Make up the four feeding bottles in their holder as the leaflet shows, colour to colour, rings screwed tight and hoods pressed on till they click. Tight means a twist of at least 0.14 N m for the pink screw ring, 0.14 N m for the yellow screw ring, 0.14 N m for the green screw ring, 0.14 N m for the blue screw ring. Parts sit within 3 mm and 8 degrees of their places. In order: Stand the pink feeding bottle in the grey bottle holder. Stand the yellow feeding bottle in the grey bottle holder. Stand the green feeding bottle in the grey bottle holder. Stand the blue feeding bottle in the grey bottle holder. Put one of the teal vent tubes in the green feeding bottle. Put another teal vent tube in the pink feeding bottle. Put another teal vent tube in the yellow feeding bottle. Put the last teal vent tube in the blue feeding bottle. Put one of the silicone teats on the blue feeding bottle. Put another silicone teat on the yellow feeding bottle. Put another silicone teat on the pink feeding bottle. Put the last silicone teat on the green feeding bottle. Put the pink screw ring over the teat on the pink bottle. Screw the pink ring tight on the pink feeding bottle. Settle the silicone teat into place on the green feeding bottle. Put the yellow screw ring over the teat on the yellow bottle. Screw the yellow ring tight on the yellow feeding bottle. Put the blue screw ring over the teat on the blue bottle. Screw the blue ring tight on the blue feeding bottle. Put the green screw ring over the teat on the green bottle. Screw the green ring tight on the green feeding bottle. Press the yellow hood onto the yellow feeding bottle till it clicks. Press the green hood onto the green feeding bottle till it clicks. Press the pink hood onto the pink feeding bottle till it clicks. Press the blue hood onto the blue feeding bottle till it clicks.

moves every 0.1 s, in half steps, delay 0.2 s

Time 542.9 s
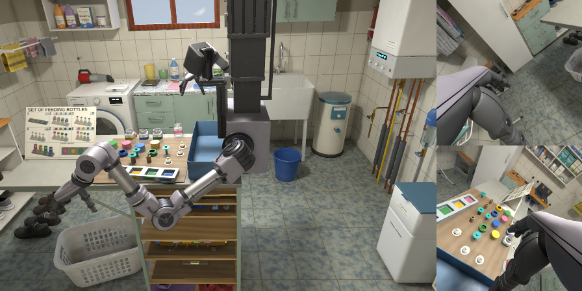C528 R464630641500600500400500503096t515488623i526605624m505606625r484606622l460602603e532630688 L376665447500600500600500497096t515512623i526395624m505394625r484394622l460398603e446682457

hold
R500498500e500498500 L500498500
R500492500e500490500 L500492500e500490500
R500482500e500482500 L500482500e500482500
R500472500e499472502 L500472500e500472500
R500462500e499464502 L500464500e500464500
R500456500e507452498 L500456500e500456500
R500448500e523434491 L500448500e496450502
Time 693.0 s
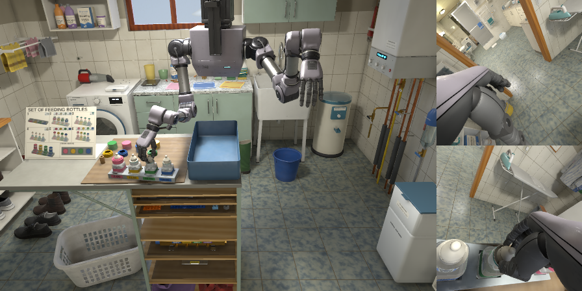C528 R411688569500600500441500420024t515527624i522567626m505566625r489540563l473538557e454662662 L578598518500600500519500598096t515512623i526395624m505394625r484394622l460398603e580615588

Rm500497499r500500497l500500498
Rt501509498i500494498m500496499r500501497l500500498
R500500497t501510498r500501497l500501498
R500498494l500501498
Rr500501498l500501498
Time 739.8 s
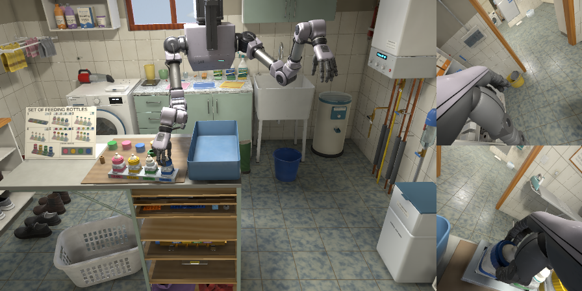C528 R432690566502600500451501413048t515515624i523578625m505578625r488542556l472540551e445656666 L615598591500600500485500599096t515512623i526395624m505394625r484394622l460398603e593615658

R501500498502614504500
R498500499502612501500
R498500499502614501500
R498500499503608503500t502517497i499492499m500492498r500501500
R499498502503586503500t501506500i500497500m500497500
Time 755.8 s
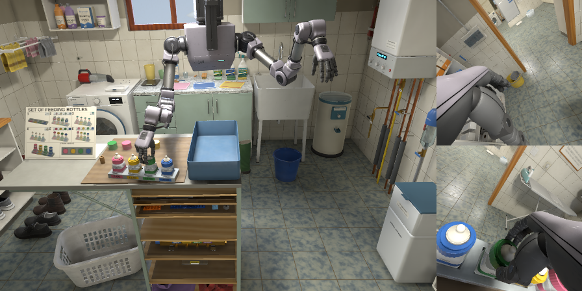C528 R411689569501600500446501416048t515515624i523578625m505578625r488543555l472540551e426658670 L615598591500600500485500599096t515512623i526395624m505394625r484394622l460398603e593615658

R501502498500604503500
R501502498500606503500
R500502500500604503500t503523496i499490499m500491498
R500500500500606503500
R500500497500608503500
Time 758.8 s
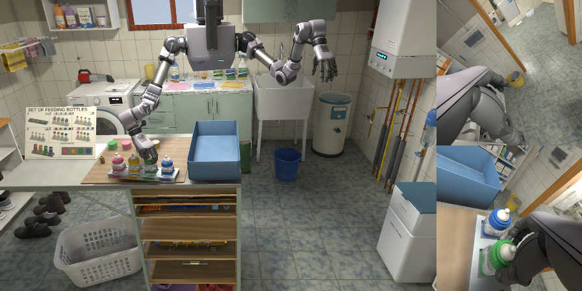C528 R411689569499600500582501442050t515514625i523579626m505578626r489540566l473538559e400646660 L615598591500600500485500599096t515512623i526395624m505394625r484394622l460398603e593615658

R500502503500564500500t501515498i499492499m500492498r500500497l500500497
R500500500500590500500t502522496i499489499m500490497
R503500500500602500500r500500497
R501500498499604502500t502522496i499487498m500488497r500500497l500500498
R501500498497604500500l500500498
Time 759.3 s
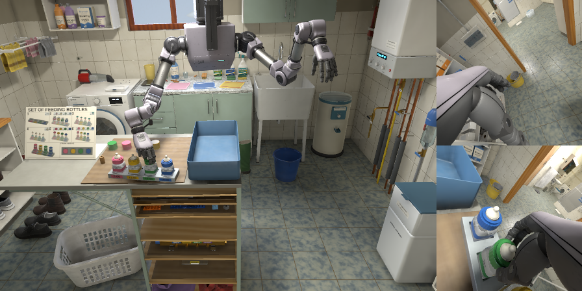C528 R411689569500600501537501407048t514515624i523579625m505577625r489540563l473538557e404653670 L615598591500600500485500599096t515512623i526395624m505394625r484394622l460398603e593615658

R501500498497606500500r500500497l500500498
R503500497499608502500t503522496r500501497l500501498
R503498497500606503500
R500498497500604503500m500490498r500501497l500501498
R500500497499606504500
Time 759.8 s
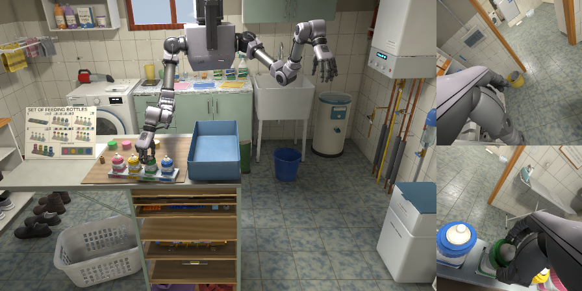C528 R411689569501600501446501416047t514515624i523578625m505576625r488541558l473539554e426658670 L615598591500600500485500599096t515512623i526395624m505394625r484394622l460398603e593615658

R501500496499604504500
R503500497500606503500r500501499l500501498
R500500497500608503500
R500500497500604503500
R498500499500604503500
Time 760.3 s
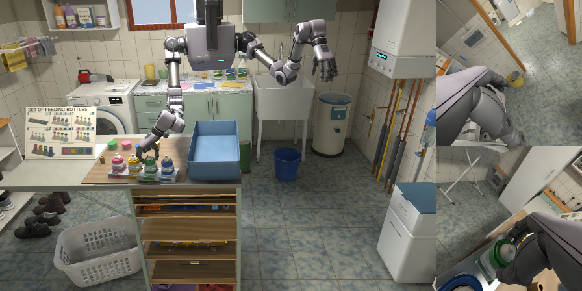C528 R411690569501600500400501495047t513515624i523578625m505576625r488542556l472540551e439648652 L615598591500600500485500599096t515512623i526395624m505394625r484394622l460398603e593615658

R498500499502600501500t503517498i499491499m500492498
R499500502502580501500t501506500i500497500m500497500
R499498502502556501500t500499500i500501500m500501500
R499500504502528501500
Rt501500500i500501500m500501500
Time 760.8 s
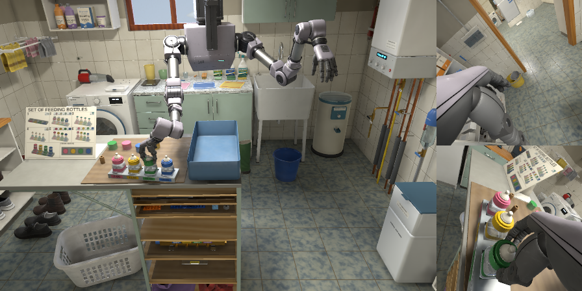C528 R411690569499600500424500565050t513513624i523578625m505577625r488543556l472540551e440627632 L615598591500600500485500599096t515512623i526395624m505394625r484394622l460398603e593615658

Rt501500500i500501500m500501500
Rt501498500i500503500m500503500
Rt501495500i501507500m500508500r500499503l500499503
Rt502493500i501507500m500509500r500498506l500499504
R501500498501488498500t501496500r500497507l500499504
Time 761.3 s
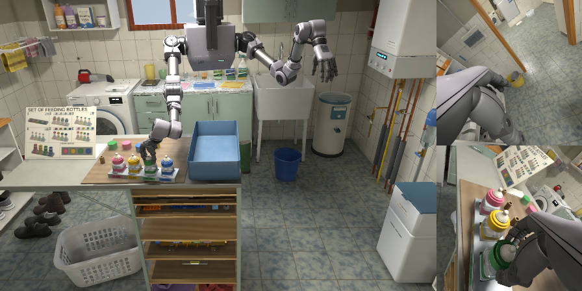C528 R411690569499600500427499568057t513510624i524582625m505581625r488542556l472540551e440625630 L615598591500600500485500599096t515512623i526395624m505394625r484394622l460398603e593615658

R500500497501470498500r500499506l500499505
R500502500500440500500r500500504l500499504
R502502501498414499500r500500503l500499504
R502502504500398500500
R500500500500396500500
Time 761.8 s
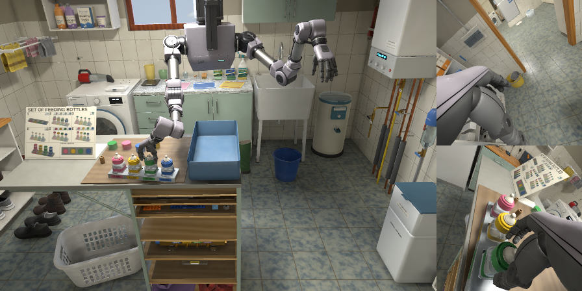C528 R411690569500600501403500526066t515506624i524587625m505587625r489540565l473538559e440639641 L615598591500600500485500599096t515512623i526395624m505394625r484394622l460398603e593615658

R500500500500394500500
R500500500499398502500
R500500500497396500500
R500500500498394499500
R499500502498396499500
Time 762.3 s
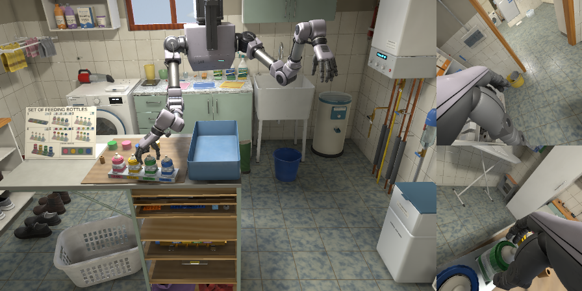C528 R411690569499600501423500437066t515506624i524587625m505587625r489540566l473538559e434655663 L615598591500600500485500599096t515512623i526395624m505394625r484394622l460398603e593615658

R500500500498396499500
R500500500501394498500
R498498499500396497500
R498498499500394497500
R499500502500394497500t500502500i500498500m500499500
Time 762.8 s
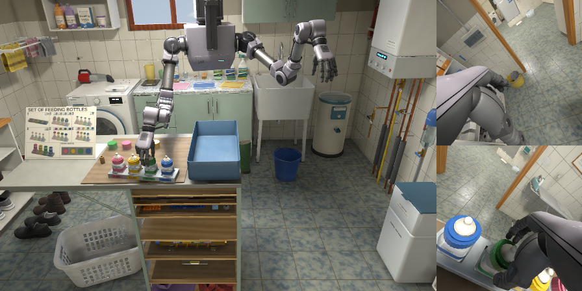C528 R411690569498600501496501400066t515506624i524587625m505587625r489540566l473538559e414657672 L615598591500600500485500599096t515512623i526395624m505394625r484394622l460398603e593615658

R501498498501398496500t500505500i500495500m500495500
R498498499501396496500t500508500i499492500m500492500
R498496499501416496500t500510500i499490500m500490500
R498496499500442497500t500510500i500495500m500495500
R500498500500482497500t500499500i500501500m500495500
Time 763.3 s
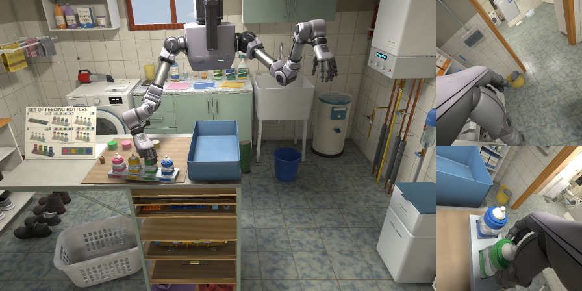C528 R411690569499600500576501434052t515513624i523580625m505580625r489540566l473538559e400647663 L615598591500600500485500599096t515512623i526395624m505394625r484394622l460398603e593615658

R498500499501518498500t501505500i500497500m500497499
R500500500501556498500t501514498i499492499m500493498r500500497l500500498
R500500500500586500500t502523496i499489498m500491497
R502502501499602502500r500500497l500500497
R503502500499606502500t502523496i499488499m500489498r500500497
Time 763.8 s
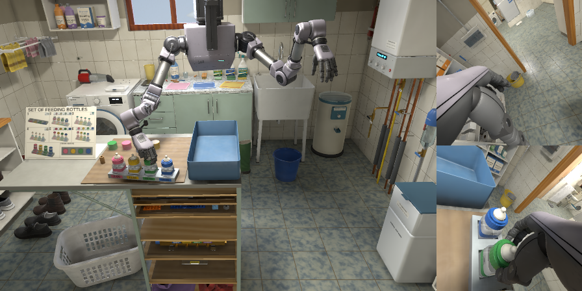C528 R411690569500600501557501418048t514515624i523578625m505577625r489540564l473538558e401650667 L615598591500600500485500599096t515512623i526395624m505394625r484394622l460398603e593615658

R501500498497604500500t502522496i499487499l500500498
R501500498497608500500r500500497l500500498
R501500498499604502500
R501500498500606503500i499488498m500489497r500501497l500501498
R500500497500606503500
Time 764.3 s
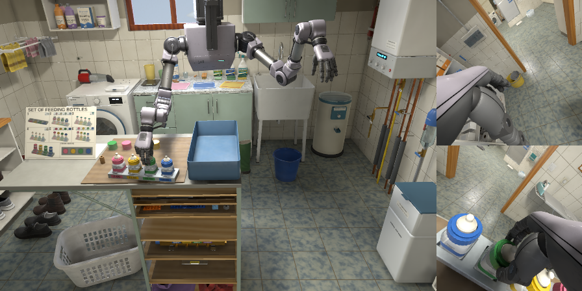C528 R411690569501600500458501409048t514515624i523578626m505577626r489540559l473538555e421658672 L615598591500600500485500599096t515512623i526395624m505394625r484394622l460398603e593615658

R500500497500608503500t503522496r500501498l500501498
R500498497500608503500
R500498497500606503500t504523496m500490497r500501499l500501498
R500500497500606503500
R498500499500604503500
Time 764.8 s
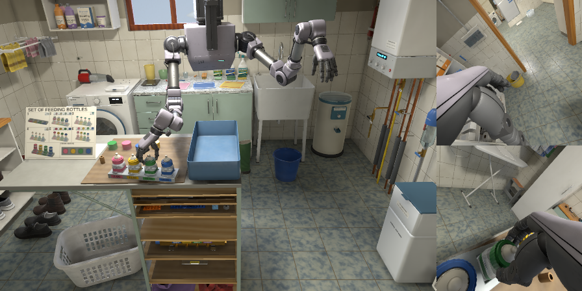C528 R411690569501600500404501472048t514515624i523577626m505577625r488541557l473539552e437652657 L615598591500600500485500599096t515512623i526395624m505394625r484394622l460398603e593615658

R498500499500606503500r500501499l500501499
R498500499500604503500t503520497i499490499m500492498
R499498502502584501500t501508499i500496499m500496499
R497498503502556501500t500499500i500501500m500500501r500499501l500499501
R499500502502518501500m500501500
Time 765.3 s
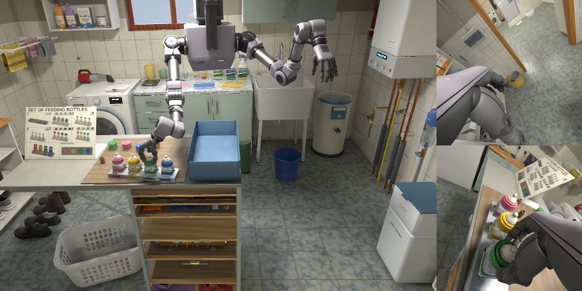C528 R411690569500600499421500561049t514514624i523578625m505577625r488543556l472540551e440631635 L615598591500600500485500599096t515512623i526395624m505394625r484394622l460398603e593615658

R500500500502482501500i500501500
R502502501501444498500t501500500i500501500m500501500
R502502501501414498500t500499500i500502500m500502500
R500502503500398500500t500495500i501506500m500507500r500500502l500500501
R502500501500396500500t500492500i501508500m500509500r500499505l500499504
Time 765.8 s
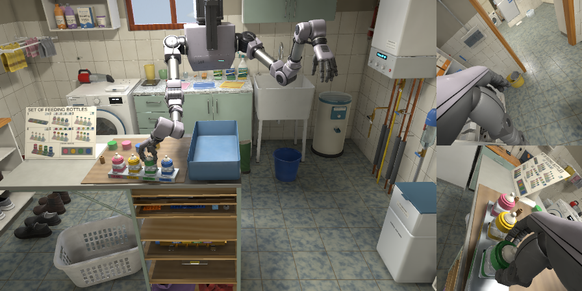C528 R411690569500600500406500534053t514512624i523580626m505579626r488542557l472539552e440639641 L615598591500600500485500599096t515512623i526395624m505394625r484394622l460398603e593615658

R500500500500394500500t501494500m500507500r500499505l500498505
R500500500499394502500t501498500m500503500r500499506l500499505
R499500502499394502500l500499504
R499500502500394500500t500501500r500500503
R500498500498394499500
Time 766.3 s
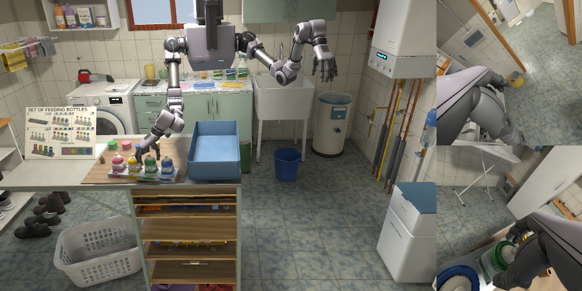C528 R411690569499600501422500437067t515505624i524587626m505588625r489540565l473538558e434655663 L615598591500600500485500599096t515512623i526395624m505394625r484394622l460398603e593615658

R500498500498394499500r500500501
R500500500500396497500
R500500500500394497500
R500498500500394497500
R500498500500394497500t500501500i500499500m500499500
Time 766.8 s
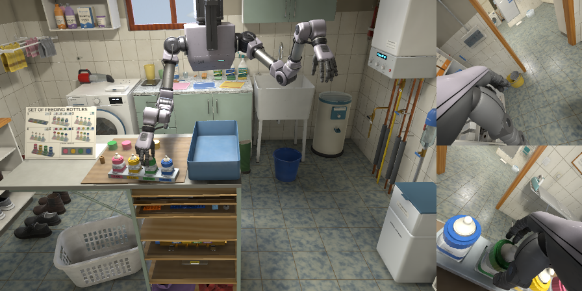C528 R411690569499600501496501400067t515506624i524587626m505588625r489540566l473537559e414657673 L615598591500600500485500599096t515512623i526395624m505394625r484394622l460398603e593615658

R498498499500394497500t500505500i500496500m500495500
R498498499501396498500t500508500i499493500m500492500
R498496499501416496500t500510500i499490500m500490500
R501496498501440496500t500510500i499490500m500495500
R500500500501468498500t500503500i500500499m500495500
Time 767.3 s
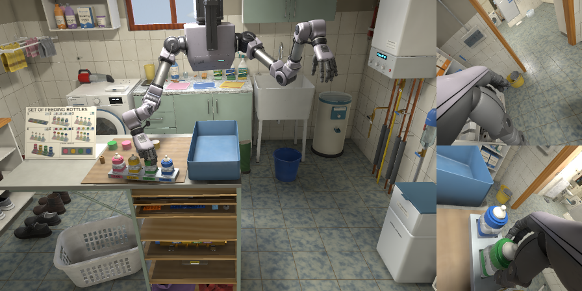C528 R411690569499600500576501435052t515513624i524581626m505580626r489540566l473537559e400647663 L615598591500600500485500599096t515512623i526395624m505394625r484394622l460398603e593615658

R500500500t500504499i500498499m500497499
Rt501513498i500493499m500493498r500500498l500501498
Rt501521496i499488499m500490497r500500497l500500497
hold
R500500500500514500500t501522496i499488498m500488497r500500497l500500498
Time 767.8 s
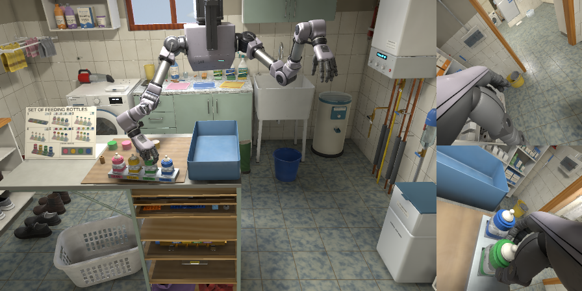C528 R411690569499600500584501446048t515515624i523579625m505577625r489540563l473538557e400645659 L615598591500600500485500599096t515512623i526395624m505394625r484394622l460398603e593615658

R500500500500532500500r500500497l500500498
R500500500500556500500t502522496l500500498
R500500500500580500500t503522496i499488499r500500497l500501498
R500500500498592499500
R502500501497596500500r500501497l500501498
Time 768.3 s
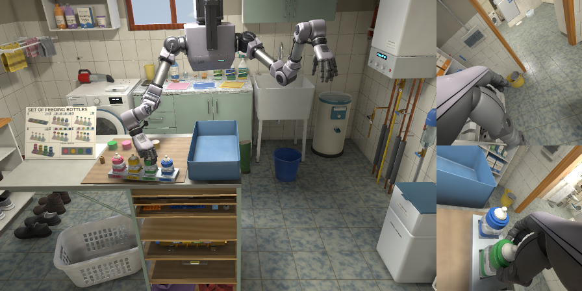C528 R411690569499600501558501419047t514515624i523578625m505577625r489540560l473538554e401650667 L615598591500600500485500599096t515512623i526395624m505394625r484394622l460398603e593615658

R501500498499594502500
R501502498499596502500
R501500498499598502500r500501499l500501499
R501500498500598503500
R500500497500596503500
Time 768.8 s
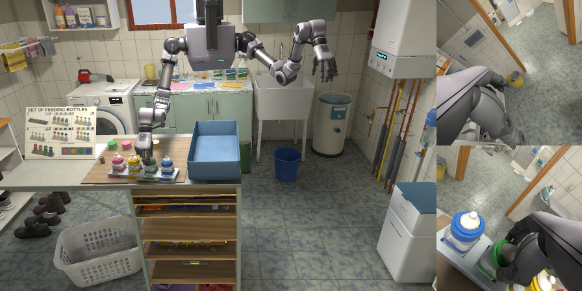C528 R411690569501600500476500403047t514515624i523578625m505577625r488541557l473539552e418658673 L615598591500600500485500599096t515512623i526395624m505394625r484394622l460398603e593615658

R500500497500594503500
R501500498500596503500
R500500497500594503500
R500498497500576503500
R500498497500558503500
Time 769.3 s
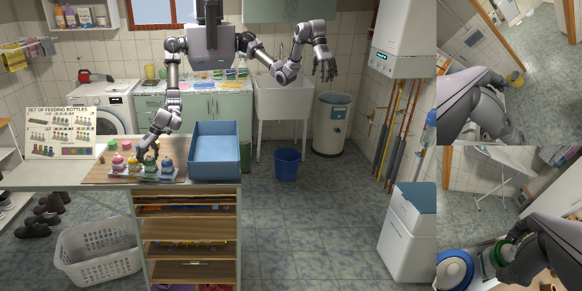C528 R411691569501600500411501455047t514515624i523578626m505576625r488542556l472540551e435654661 L615598591500600500485500599096t515512623i526395624m505394625r484394622l460398603e593615658

R500500500500544503500
R499500502502538501500
R499500502502536501500
R498500499502538501500
R498500499502538501500
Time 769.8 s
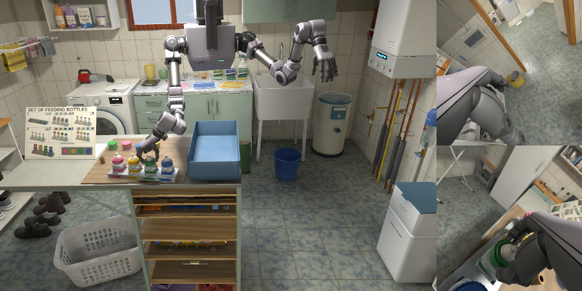C528 R411691569500600500400500496047t514515624i523578626m505576625r488542556l472540551e439648652 L615598591500600500485500599096t515512623i526395624m505394625r484394622l460398603e593615658

R498498499502538501500
R499500502502536501500t505523496i499489498m500490497r500501499l500501499
R497500500500536500500
R497500500499538502500
R497498500500538503500
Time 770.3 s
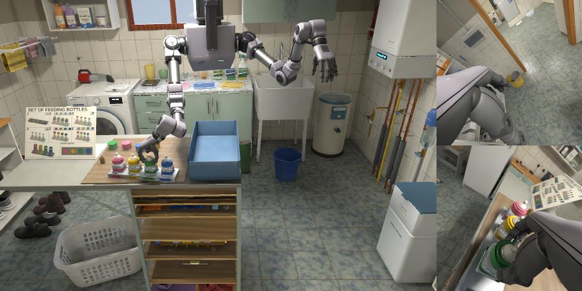C528 R411691569500600500404500529047t513515624i523577625m505577625r488543556l472540551e440640643 L615598591500600500485500599096t515512623i526395624m505394625r484394622l460398603e593615658

R499498502502530501500
R497500500500520500500t508523496
R497500500500514500500
R498500499500514500500t503523496m500491498
R498500499502514501500
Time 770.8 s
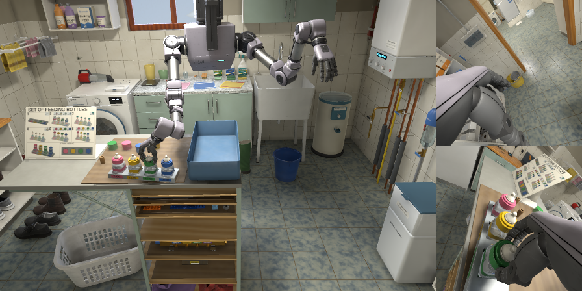C528 R411690569500600500414500551047t517514624i523577625m505576625r488543555l472541551e440634637 L615598591500600500485500599096t515512623i526395624m505394625r484394622l460398603e593615658

R499500502502512501500
R499500502500520500500
R499500502500530500500
R498500499500526500500
Rt509523496m500489497
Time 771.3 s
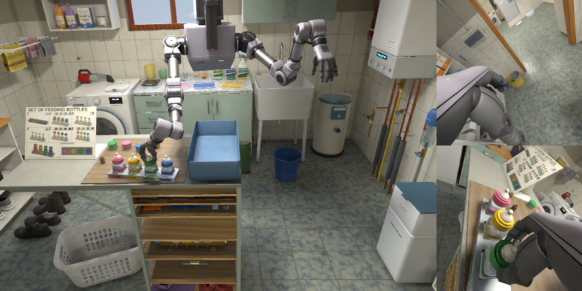C528 R411691569500600500424500565047t511515624i523577625m505577625r488543555l472541551e440627632 L615598591500600500485500599096t515512623i526395624m505394625r484394622l460398603e593615658

R500500500500498500500
Rt512523496
hold
hold
hold
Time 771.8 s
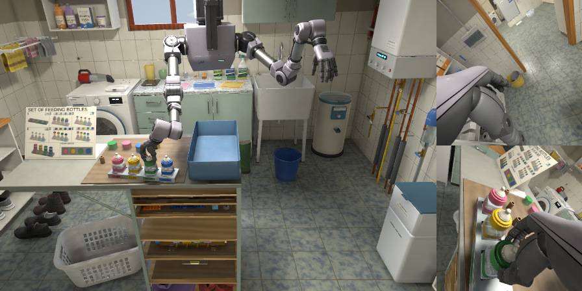C528 R411691569500600500425500566047t512515624i523577625m505577625r488543555l472541551e440626631 L615598591500600500485500599096t515512623i526395624m505394625r484394622l460398603e593615658

R500498500t508516498i499493499m500493498
Rt502505500i500498500m500498500
Rt499500500i500501500m500501500
R498498499t500499500
Ri500501500m500501500
R500498500500500500500t501499500i500501500m500501500
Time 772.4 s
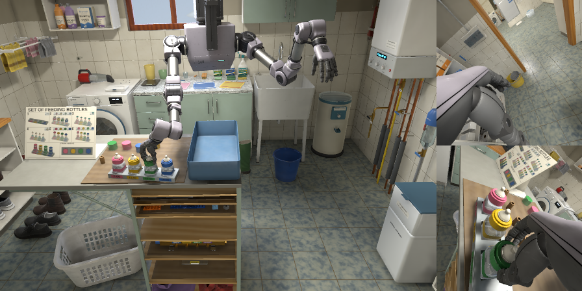C528 R411690569500600500425500566051t511513624i523579625m505578625r488543555l472541551e440626631 L615598591500600500485500599096t515512623i526395624m505394625r484394622l460398603e593615658

Rt500497500i500503500m500503500
R500500500500498500500t501498500i500502500r500499501l500500501
R500492500500490500500t501496500i500505500m500505500r500499503l500499503
R500484500500478500500t502495500i501506500m500507500r500499505l500499504
R502478501500470500500t502496500r500499505l500499504
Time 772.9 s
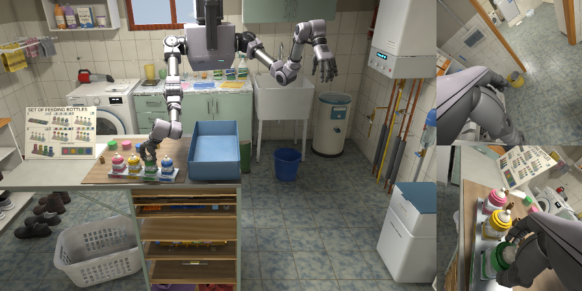C528 R411689569500600500423500564057t512510624i524582625m505582625r488542557l472540552e440627632 L615598591500600500485500599096t515512623i526395624m505394625r484394622l460398603e593615658

R502472501500466500500m500503500r500499506l500499504
R500468500500464500500r500499505l500499504
R500470500500464500500t501500500r500499504l500499503
R500470500500464500500l500499502
R499468502502464501500
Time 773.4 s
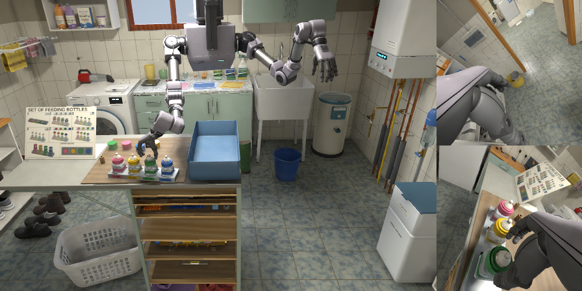C528 R411682569500600500408500538066t514506624i524587625m505587625r489540565l473538558e440638640 L615598591500600500485500599096t515512623i526395624m505394625r484394622l460398603e593615658

R499470502502466501500
R502478501500472500500
R500488500500484500500
hold
hold
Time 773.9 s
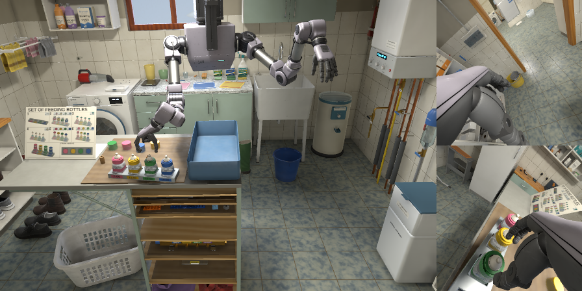C528 R411676569500600500401500513066t515506624i524587625m505587625r489540566l473538559e440643646 L615598591500600500485500599096t515512623i526395624m505394625r484394622l460398603e593615658

hold
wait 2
B497500495
B489501481
B478503463
B470505451
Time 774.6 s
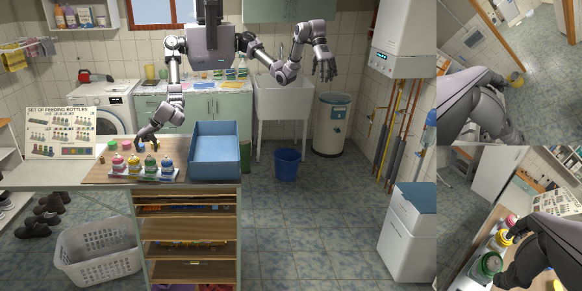C528 R408675572500600500401500515066t515506624i524587625m505587625r489540566l473538559e438643648 L612598590500600500487500599096t515512623i526395624m505394625r484394622l460398603e591615658

B469505449
R503500500 B475504458
B486502476
hold
hold
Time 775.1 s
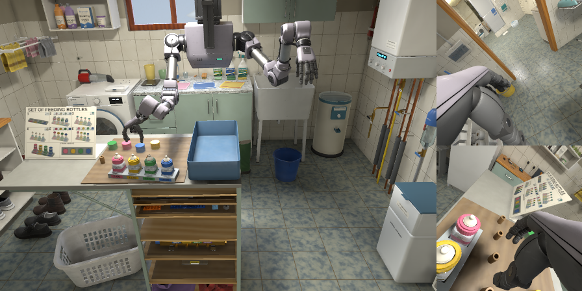C528 R386676600500600500404500529066t515506624i524587625m505587625r489540566l473538559e428643670 L591599586500600500502500600096t515512623i526395624m505394625r484394622l460398603e581615656

hold
hold
hold
R500502503500498500500
R505506515500488500500
R511514530500476500500
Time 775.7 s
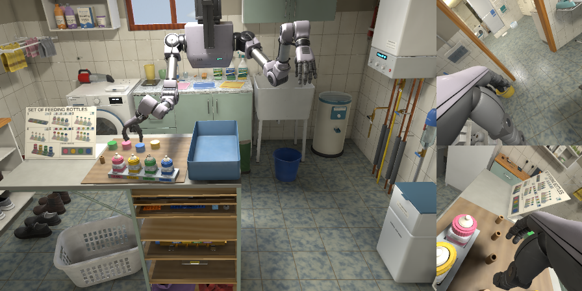C528 R387676599500600500404500529066t515506624i524587625m505587625r489540566l473538559e428643670 L591598586500600500502500600096t515512623i526395624m505394625r484394622l460398603e581615656

R518524552500462500500
R522530566500450500500
R526534577500442500500
R525534579500440500500
R525534579500440500500
